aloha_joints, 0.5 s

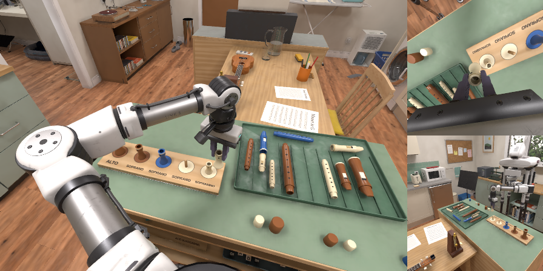R joints -55 96 85 116 -98 -92 -36, 674 -26 164, -1 0 -100, 43 90 -1, 25. Torso joints 669. Base. Camera 252 4 645, 72 3 -69, 5 -100 0
[-0.964, 1.682, 1.484, 2.028, -1.716, -1.598, -0.623, 0.23, 0.669, 0.000, 0.000, 0.000]

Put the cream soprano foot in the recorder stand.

[-1.084, 1.643, 1.504, 1.846, -1.655, -1.619, -0.197, 0.00, 0.670, 0.000, 0.000, 0.000]
